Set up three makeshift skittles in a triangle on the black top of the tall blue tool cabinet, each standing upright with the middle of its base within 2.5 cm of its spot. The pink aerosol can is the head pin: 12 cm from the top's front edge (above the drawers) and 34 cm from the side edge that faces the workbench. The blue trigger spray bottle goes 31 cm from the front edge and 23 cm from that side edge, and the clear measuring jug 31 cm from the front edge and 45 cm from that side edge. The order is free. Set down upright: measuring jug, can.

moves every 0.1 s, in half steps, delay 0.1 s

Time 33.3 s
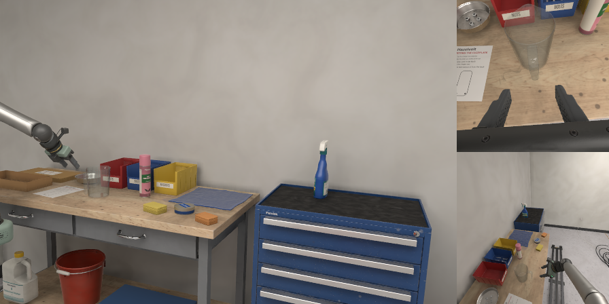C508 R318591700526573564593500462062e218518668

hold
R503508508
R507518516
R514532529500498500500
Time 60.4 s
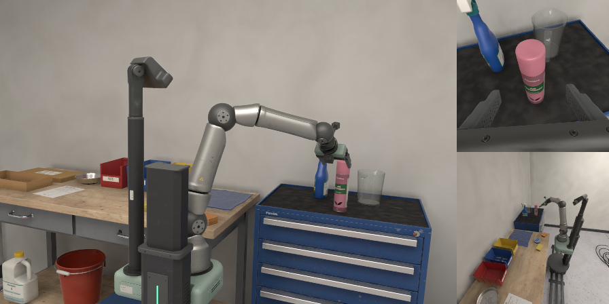C508 R607568639544560567583500445092e492522593

hold
hold
hold
hold
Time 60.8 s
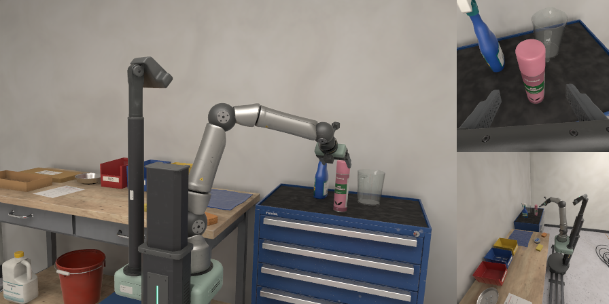C508 R607568639544560567583500445092e492522593

done
